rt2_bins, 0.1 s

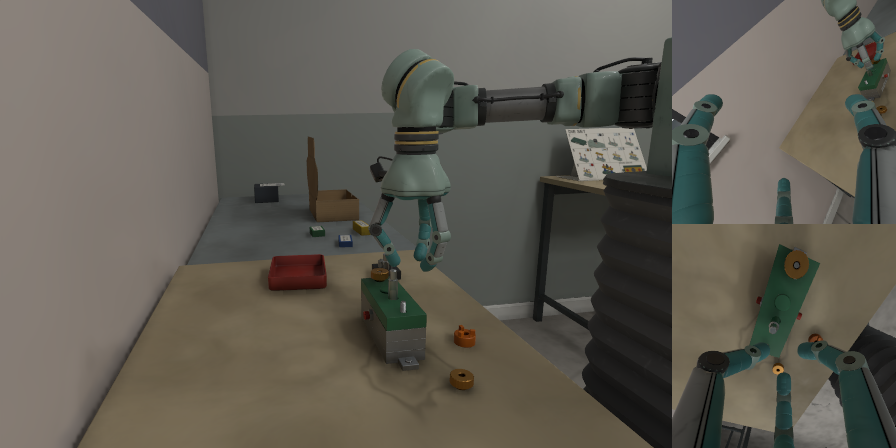R 500 -115 142, 0 1 -100, -98 18 0, 37, tips 0 -27 146, 23 13 146, -23 13 146. L 417 308 325, 79 -61 -11, -62 -76 -21, 142, tips 0 82 147, 71 -41 147, -71 -41 147. Base. Camera 725 466 337, -18 -96 -23, -98 19 -2

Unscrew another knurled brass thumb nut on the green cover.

0 131 113 127 128 128 103 188 128 128 128 128 128 128 128 128 128 128 128 128 128 128 128 0 128 128 128 128 128 128 128 128 128 128 128 128
